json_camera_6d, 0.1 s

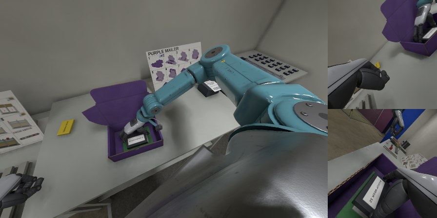R -146 144 564, -3 65 76, -95 23 -24, 96, tips 15 -17 121, 21 110 123, 4 105 125. L -409 254 349, -3 53 85, 25 82 -51, 0, tips 34 -64 102, 21 -42 64, 5 -40 64. Base. Head -39 50. Camera 559, 0 -64 -77
{"right": {"position": [-0.146, 0.144, 0.564], "rotation": [0.325, 0.722, -0.611, -0.945, 0.226, -0.236], "gripper": 0.096, "thumb": [0.015, -0.017, 0.121], "index": [0.021, 0.110, 0.123], "middle": [0.004, 0.105, 0.125]}, "left": {"position": [-0.409, 0.254, 0.349], "rotation": [0.969, -0.193, 0.154, 0.245, 0.824, -0.510], "gripper": 0.000, "thumb": [0.034, -0.064, 0.102], "index": [0.021, -0.042, 0.064], "middle": [0.005, -0.040, 0.064]}, "base": [0.000, 0.000, 0.000], "head": [-0.678, 0.872]}

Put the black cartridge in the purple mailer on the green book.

{"right": {"position": [-0.146, 0.131, 0.549], "rotation": [0.325, 0.722, -0.610, -0.945, 0.227, -0.235], "gripper": 0.096, "thumb": [0.016, -0.017, 0.120], "index": [0.021, 0.110, 0.122], "middle": [0.004, 0.111, 0.124]}, "left": {"position": [-0.409, 0.254, 0.349], "rotation": [0.969, -0.193, 0.155, 0.245, 0.824, -0.510], "gripper": 0.000, "thumb": [0.034, -0.065, 0.102], "index": [0.021, -0.042, 0.064], "middle": [0.005, -0.040, 0.064]}, "base": [0.000, 0.000, 0.000], "head": [-0.676, 0.872]}
